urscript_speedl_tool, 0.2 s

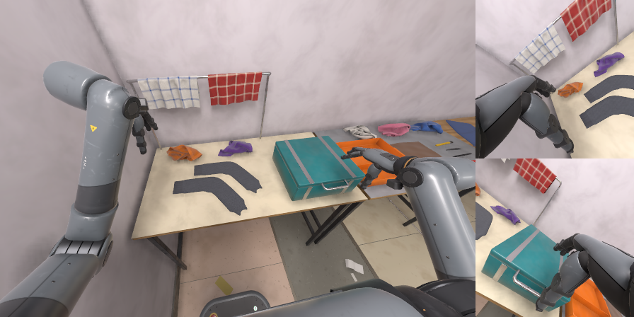R 420 431 370, -4 96 26, -16 -26 95, 96, tips 17 -12 122, 29 105 124, 6 107 125, -18 106 121. L -285 307 400, 0 100 0, 17 0 -98, 96, tips 17 13 122, 29 -106 123, 6 -107 125, -18 -107 121. Base. Head -10 45. Camera 684, 0 71 71, 100 0 0

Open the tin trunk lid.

speedl(in_tool([0.000, -0.007, 0.028, 0.00, 0.00, 0.00]), a=5) # right
rq_move(0) # right
set_thumb([0.000, 0.002, 0.005]) # right
set_index([0.000, -0.003, 0.006]) # right
set_middle([0.000, -0.010, 0.000]) # right
set_ring([0.000, 0.001, 0.000]) # right
speedl(in_tool([0.000, 0.000, 0.000, 0.00, 0.00, 0.00]), a=5) # left
rq_move(0) # left
set_thumb([0.000, 0.000, 0.000]) # left
set_index([0.000, 0.000, 0.000]) # left
set_middle([0.000, 0.000, 0.000]) # left
set_ring([0.000, 0.000, 0.000]) # left
set_base([0.000, 0.000, 0.00])
set_head([0.00, 0.00])
